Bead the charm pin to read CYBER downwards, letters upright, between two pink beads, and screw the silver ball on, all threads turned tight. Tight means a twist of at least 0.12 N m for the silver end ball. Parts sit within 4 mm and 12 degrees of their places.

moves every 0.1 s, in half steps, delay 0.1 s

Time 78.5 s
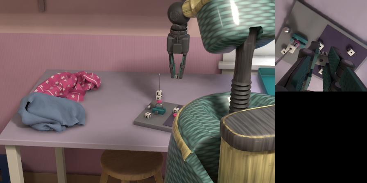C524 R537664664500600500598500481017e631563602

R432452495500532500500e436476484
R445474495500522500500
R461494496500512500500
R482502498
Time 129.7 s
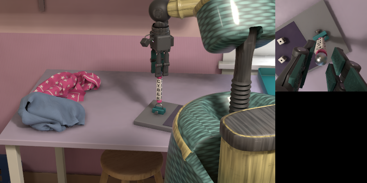C524 R522662661500600500448500585029e634587622

R500500500500392500500e514542523
R500500500500396500500
R500500500500412500500
R499500497500436500500e505522512
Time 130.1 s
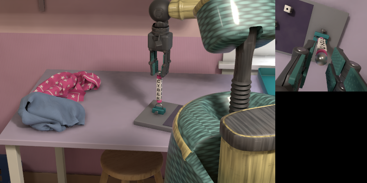C524 R522663661500600500406500533029e636594625

R499500497500464500500
hold
hold
R499498497500500500483
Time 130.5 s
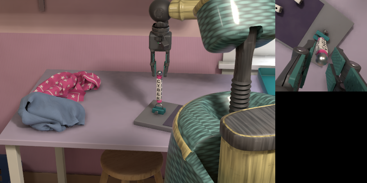C524 R522663661500600500401500510029e637597627

hold
hold
R500500500500502500494
hold
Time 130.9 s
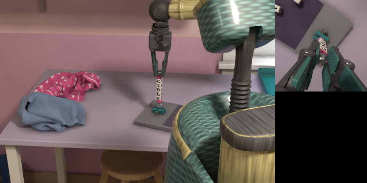C524 R522662661500600500401500510016e637597627

hold
R500500500500524500500
R500500500500552500500e496486492
R500500500500578500500
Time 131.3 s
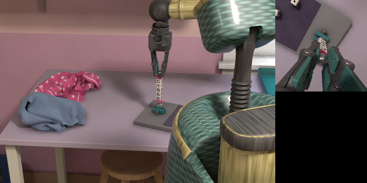C524 R522662661500600500404500529015e636595626

R500500500500598500500e489466482
R500500500501606498500
R500500500500608500500e486460479
R500500500500608500500
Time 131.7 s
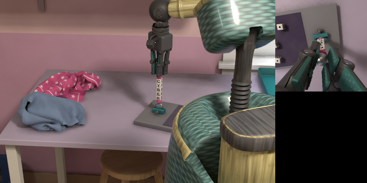C524 R522662661500600500443500582015e635589623

R500500500500608500500e481458475
R500500500500608500500
R500500500498608499500e478458472
R500500500498606499500
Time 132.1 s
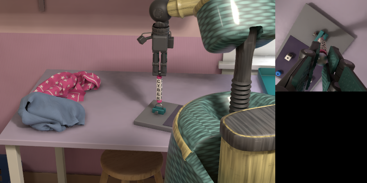C524 R522662661499600500521500598015e631580617

R500500500501608498500e471456467
R500500500501608498500
R500500500500608500500e464454463
R500500500500608500500
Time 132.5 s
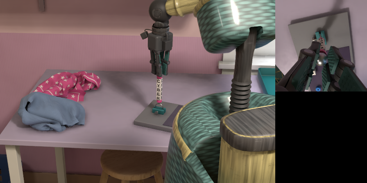C524 R522662661500600500585500552015e625570610

R500500500500606500500e457454459
R500500500500606500500
R500500500498608499500e448458454
R500500500499608497500e444462452
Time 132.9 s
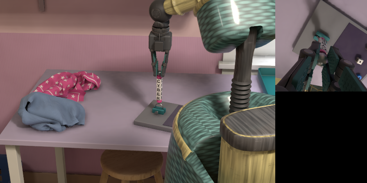C524 R522662661499600500593501464015e613558598

R500500500501606498500
R500500500501608498500e435464447
R500500500501608498500
R500502500501608498500e427472447
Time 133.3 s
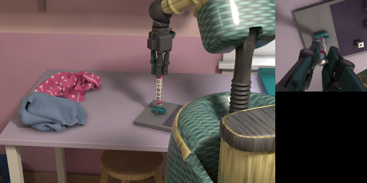C524 R522662661499600500538500408015e600550587

R500502500501608498500
R500502500501608498500
R500502500501604498500e420488449
R500502500501586498500
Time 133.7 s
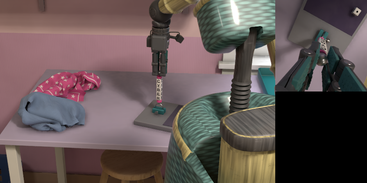C524 R522662661499600500468500405015e588547578

R500502500501564498514e436498463
R500502500501536498500e452500472
R500500500
hold
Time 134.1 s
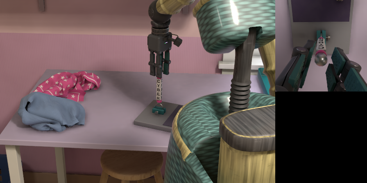C524 R522663661500600500434500425029e575546571

R500498500500494500500
R498500499500474500500
R500500500500450500500
R502500501500422500500
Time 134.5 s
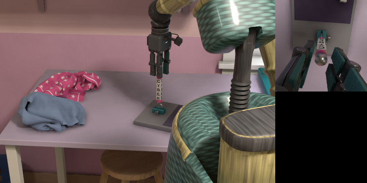C524 R522663661500600500444500417030e577546571

R500500500500402500500e574508551
R498500499500394500500
R500500500498392499500e578520557
R501500498498392499500
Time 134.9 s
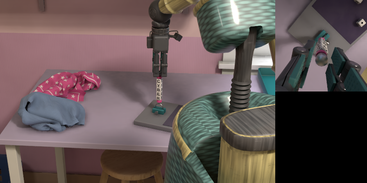C524 R522663661500600500524500403030e595549584

R498500499500392500500e573530555
R498500499500392500500
R500500500500392500500e565538553
R500500500500392500500
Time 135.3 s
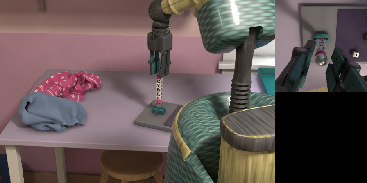C524 R522663661500600500582500443029e606553593

R500500500500392500500e557544550
R500500500500392500500
R500500500500394500500e546546546
R499500497500392500500
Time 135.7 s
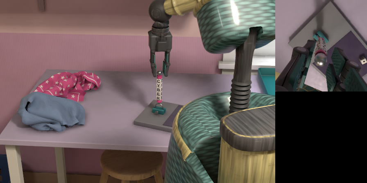C524 R522663661500600500598500521029e618563603

R499500497500392500500e539548542
R498500499500392500500
R500500500500392500500e530550537
R500500500501392498500
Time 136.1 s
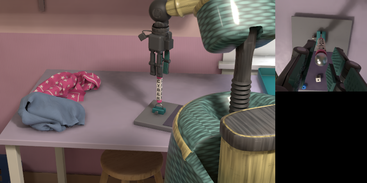C524 R522662661500600500551500586030e627573612

R500500500501392498500e523546533
R498500499500392500500
R500502500500392500500e520546530
R501500498500390500500
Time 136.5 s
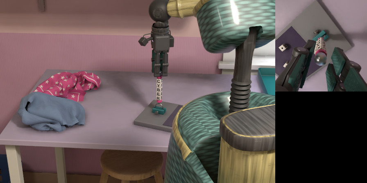C524 R522662661500600500473500596029e632583619

R499500497500392500500e514542523
R498500499500392500500
R500502500501396498500e510540522
R500500500500414500500
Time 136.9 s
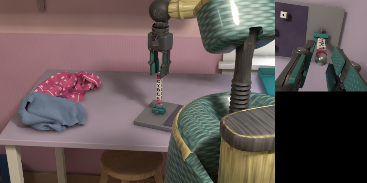C524 R522663661500600500411500546029e635592624

R500500500500434500500
R498498499500464500500
R499500497500488500500
hold
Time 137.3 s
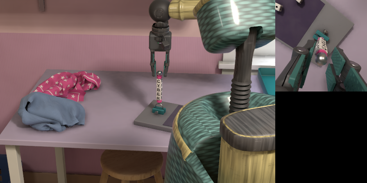C524 R522663661500600500400500507029e637596627

R500500500500500500483
hold
hold
hold
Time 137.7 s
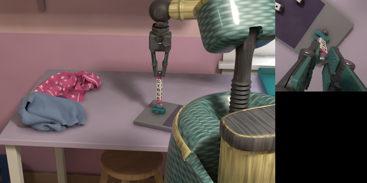C524 R522663661500600500400500507016e637597627

R500498500500500500494
hold
hold
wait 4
R500498500500524500500e499494497
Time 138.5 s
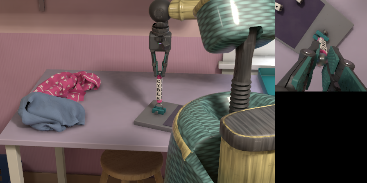C524 R522663661500600500400500507015e637597627

R500498500500552500500
R500498500500576500500e494476487
R500498500500594500500
R500498500500602500500e490464480
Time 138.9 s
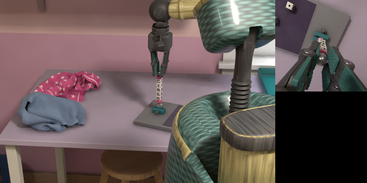C524 R522663661500600500413500549015e635591624

R500498500500604500500
R500498500500604500500e486460477
R500498500500602500500
R500498500500602500500e481460475
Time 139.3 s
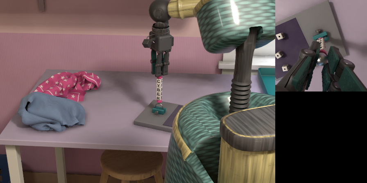C524 R522663661500600500463500593015e633585621

R500498500500602500500
R500498500500604500500e476458471
R500498500498604499500
R500498500498604499500e471456467
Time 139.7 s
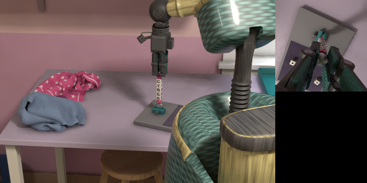C524 R522663661500600500539500592015e629576615

R500498500500604500500
R500498500500602500500e464456463
R500498500501604498500
R500498500501604498500e457456459
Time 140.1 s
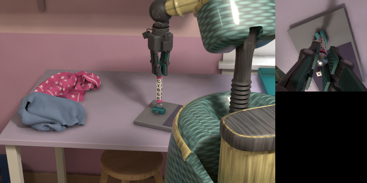C524 R522663661499600500592501538015e622567607

R500498500501602498500
R500498500500602500500
R500498500500604500500e446462453
R500498500501604498500
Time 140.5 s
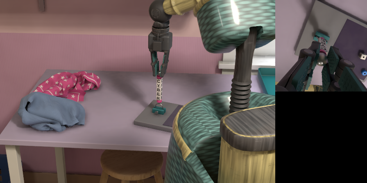C524 R522663661499600500588501453015e610555595

R500498500501604498500e436466450
R500500500501604498500
R500500500500602500500
R500500500500602500500e428478449
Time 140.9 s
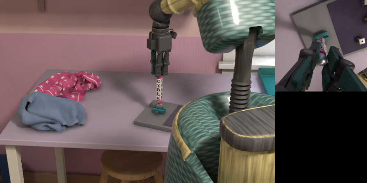C524 R522663661499600500530500404015e596549584

R500500500501602498500
R502500501499602497500e422488450
R502500501499600497500
R502500501501584498500e435498460
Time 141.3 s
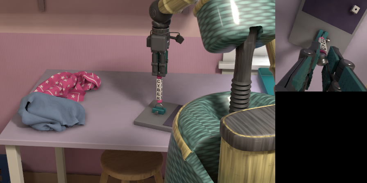C524 R522663661499600500454499411015e580546573

R502500501501562498514e440502464
R502500501501532498500
R500500500501510498500
hold
